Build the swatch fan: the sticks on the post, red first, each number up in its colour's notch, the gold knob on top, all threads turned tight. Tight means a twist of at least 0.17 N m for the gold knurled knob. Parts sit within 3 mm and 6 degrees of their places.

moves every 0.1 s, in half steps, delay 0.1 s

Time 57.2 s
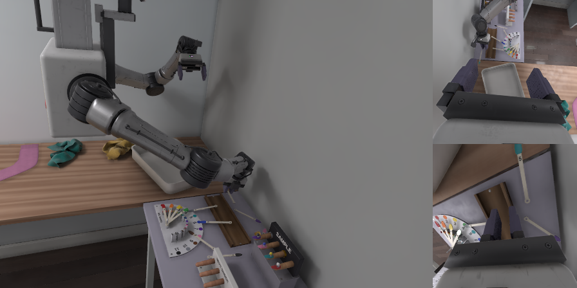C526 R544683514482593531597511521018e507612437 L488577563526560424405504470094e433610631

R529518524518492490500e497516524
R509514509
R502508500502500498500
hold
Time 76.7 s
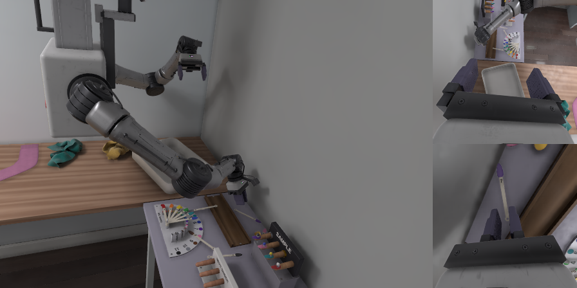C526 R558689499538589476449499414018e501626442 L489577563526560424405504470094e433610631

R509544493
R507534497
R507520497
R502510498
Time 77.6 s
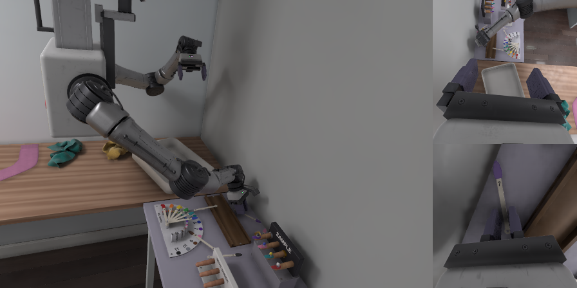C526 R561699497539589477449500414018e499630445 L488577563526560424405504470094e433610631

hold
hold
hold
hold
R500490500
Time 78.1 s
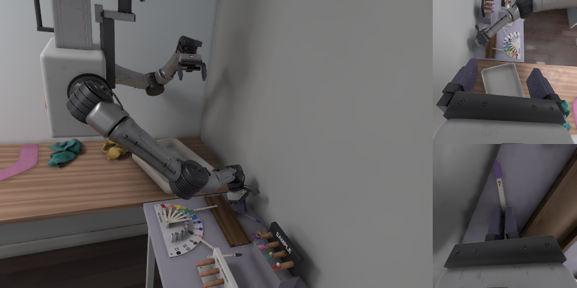C526 R561699497539589477449500414007e499630445 L488577563526560424405504470094e433610631

R496474497e508484485
R479446489500494500500e511474455
R457426478500488500500e505470424
R427438461500482500500e492474402
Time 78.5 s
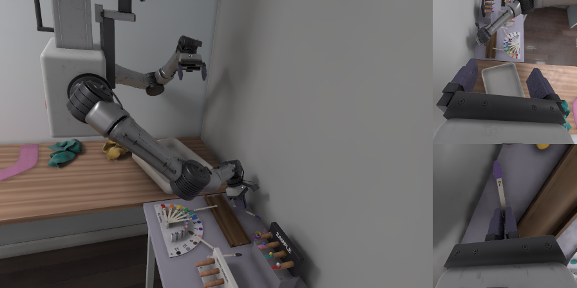C526 R558691496540589478451500413007e500627440 L489577563526560424405504470094e433610631

R404460450500476500500
R393480446500472502500
R391488446500472502500
R391494446498472500500e464480412
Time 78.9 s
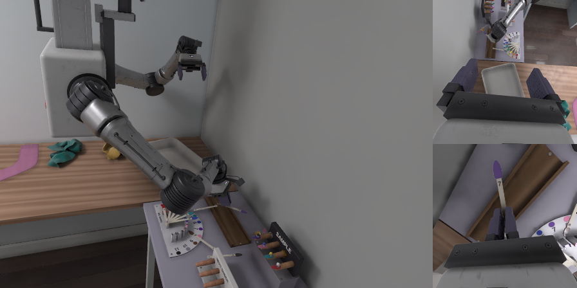C526 R537683486543589486468501405007e496622419 L488577563526560424405504470094e433610631

R389496446498472500500e462476416
R389496446500472502500e457476421
R391496446500472502500e454476425
R395500446500472502500e453476431
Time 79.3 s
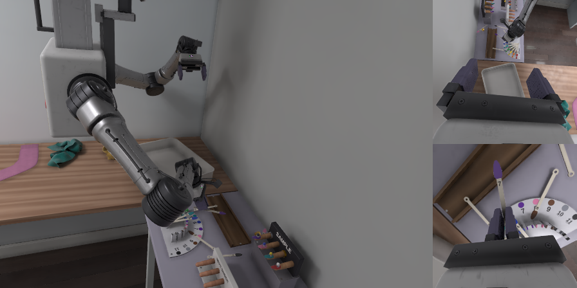C526 R514681474545589495489500401007e488618400 L488577563526560424405504470094e433610631

R400504451500474500500e456478441
R421514462500480500500
R445522474500486500500
R471520488
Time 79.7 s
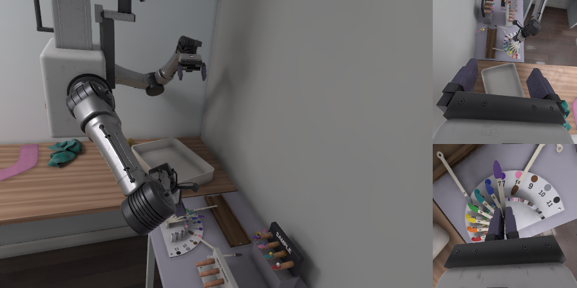C526 R494683465545589502506500400007e479613388 L488577563526560424405504470094e433610631

R491512495500498500500
hold
R502502500
hold
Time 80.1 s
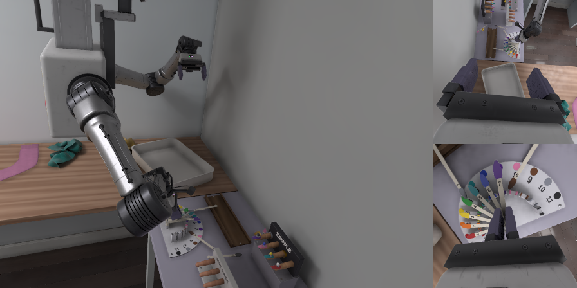C526 R492686463545589503508500400007e477614386 L488577563526560424405504470094e433610631

hold
R500500500
hold
R500502500
R500506502
R498510502
R498510502
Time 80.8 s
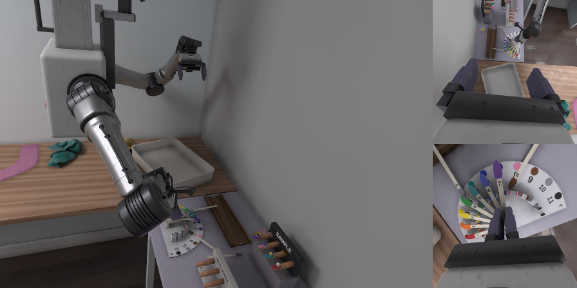C526 R492687464545589503508500400007e477614387 L488577563526560424405504470094e433610631

R500510500
R500510500
R500510500
R500510500
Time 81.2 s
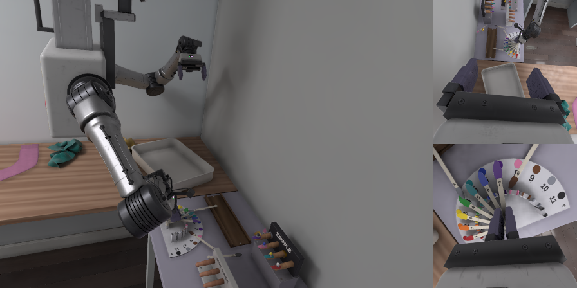C526 R492689464545589503508500400007e476615387 L488577563526560424405504470094e433610631

R500510500
R500510500
R500508500
hold
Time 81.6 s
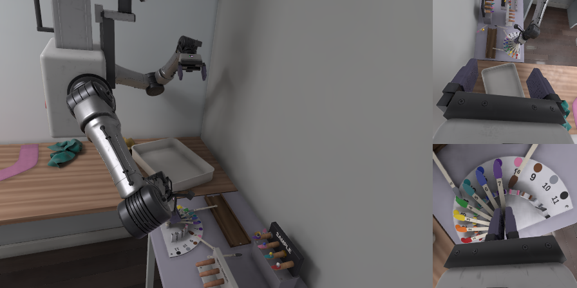C526 R492691464545589503508500400007e476616388 L488577563526560424405504470094e433610631

hold
hold
R500500500500500500510
R500500500500500500507
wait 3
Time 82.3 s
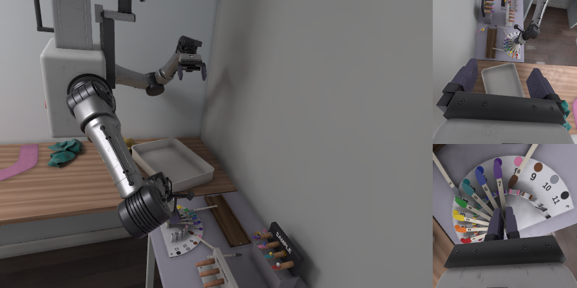C526 R492691464545589503508500400013e476617388 L488577563526560424405504470094e433610631

hold
hold
hold
R502486500
R506472501496494501500
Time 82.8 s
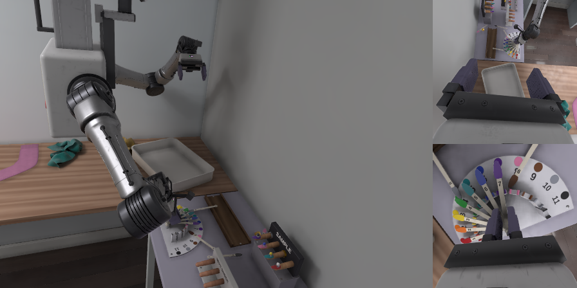C526 R492691464545589503508500400014e476617388 L488577563526560424405504470094e433610631

R532460503482474499500
R560454507466454499524
R581468510453440501500e546472529
R591488511447432502500e551478538
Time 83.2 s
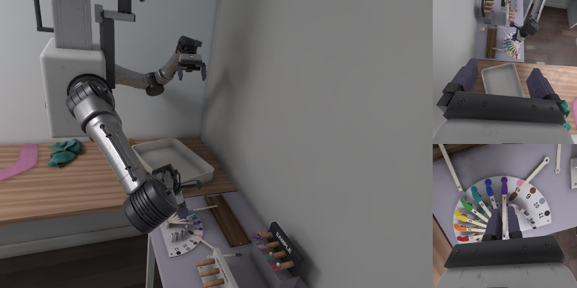C526 R501682465545589498531483407014e480612388 L488577563526560424405504470094e433610631

R595500512445426504500e550484546
R594506509444426508500e547488549
R594508509444428510500e547488553
R593510511446428512500e546486557
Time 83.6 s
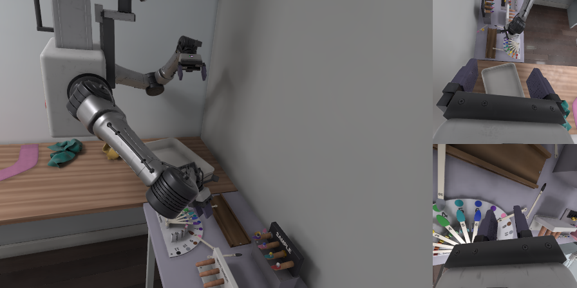C526 R521683467545588486573454450038e491608398 L488577563526560424405504470094e433610631

R593508511445428514500e546482561
R593508511445428516500
R593510511445430520500
R593510511444430522500
